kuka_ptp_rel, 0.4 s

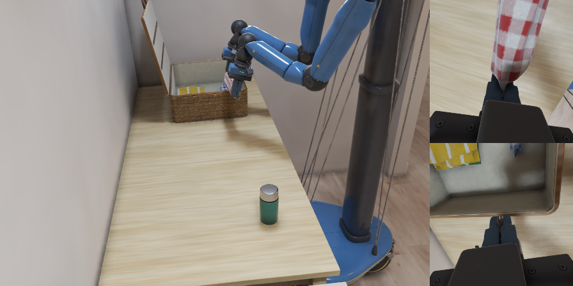R joints 24 -1 117 6 -102 69, 443 -350 223, 26 0 -96, -96 1 -26, 7. L joints -48 18 93 -11 -101 -46, 444 -122 225, 26 0 -97, -97 1 -26, 7. Torso joints 831. Base. Camera 640 1426 926, -5 -85 -52, -99 10 -6

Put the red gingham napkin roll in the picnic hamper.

R: PTP_REL {A1 -0.14, A2 -0.05, A3 0.11, A4 -0.08, A5 -0.03, A6 0.11}
R: GRIP(4.3)
L: PTP_REL {A1 0.07, A2 -0.11, A3 0.18, A4 0.04, A5 -0.02, A6 -0.06}
L: GRIP(3.9)
SET_base({forward 2.0, left -11.8, turn_left 0.01})
